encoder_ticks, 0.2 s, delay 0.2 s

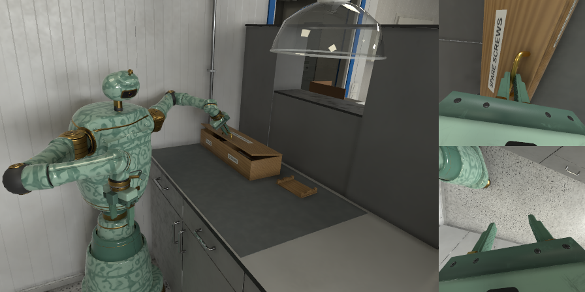R joints 98 70 -80 115 -128 123 -87, 424 -342 1040, -1 0 -100, 100 -1 -1, 68. L joints 74 117 -64 124 -139 90 -44, 319 621 1083, 31 50 -81, -43 -69 -59, 10. Torso joints 317. Base. Camera 1119 -976 1644, -44 83 -34, 87 48 5
3159,2840,1139,3352,589,3449,1060,68,2890,3380,1322,3453,465,3068,1542,10,317,0,0,2048

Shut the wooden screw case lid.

3159,2840,1139,3352,589,3448,1060,68,2893,3383,1306,3461,464,3056,1560,7,317,0,0,2048
